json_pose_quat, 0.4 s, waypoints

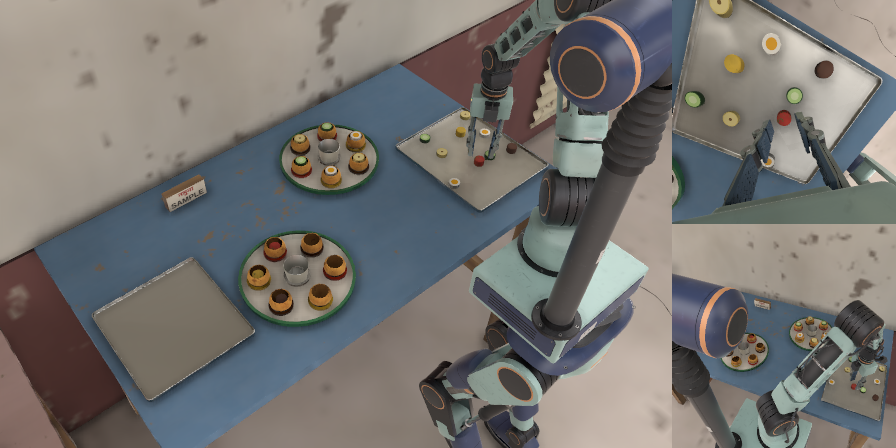R 417 -232 61, 0 0 -100, -75 -66 0, 40. Base. Camera -358 866 1217, 52 -41 -75, -63 -78 -1
{"arm": {"position": [0.417, -0.232, 0.061], "rotation": [0.001, -0.911, 0.411, 0.000], "gripper": 0.040}, "base": [0.000, 0.000, 0.000]}

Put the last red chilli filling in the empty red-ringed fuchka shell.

{"arm": {"position": [0.416, -0.232, 0.046], "rotation": [0.002, -0.911, 0.412, 0.002]}}
